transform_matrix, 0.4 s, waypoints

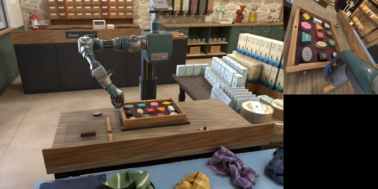R 420 -369 88, 0 0 -100, 66 75 0, 18, tips 15 25 124, 14 70 125, 6 44 63, -10 41 57, -22 41 52. Base. Camera 1646 -577 699, -88 26 -40, 28 96 1
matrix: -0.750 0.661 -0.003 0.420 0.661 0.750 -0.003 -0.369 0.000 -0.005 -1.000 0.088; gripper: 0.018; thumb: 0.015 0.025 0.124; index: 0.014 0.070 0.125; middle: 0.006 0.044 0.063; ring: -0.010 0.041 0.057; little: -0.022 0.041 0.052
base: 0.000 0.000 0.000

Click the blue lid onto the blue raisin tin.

matrix: -0.721 0.693 0.000 0.501 0.693 0.721 -0.003 -0.309 -0.002 -0.002 -1.000 0.083; gripper: 0.002; thumb: 0.017 0.047 0.118; index: 0.018 0.048 0.119; ring: -0.010 0.043 0.056; little: -0.021 0.041 0.051
